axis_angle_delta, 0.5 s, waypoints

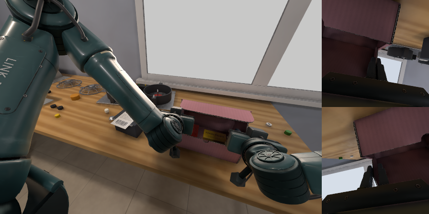R 468 -117 909, 91 -3 -41, 4 100 2, 16. L 481 92 918, 92 1 -40, -2 100 -2, 2. Base. Head 21 33. Camera 112 31 1197, 78 30 -55, 35 -94 0

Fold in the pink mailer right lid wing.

right position: -1.2 -1.4 -0.6; rotation: -0.12 0.48 0.87 14.0; gripper: 1.0
left position: 0.1 -0.1 -0.2; rotation: 0.04 1.00 -0.04 0.9; gripper: 0.0
base: 0.0 0.0 0.0
head: -0.1 0.0
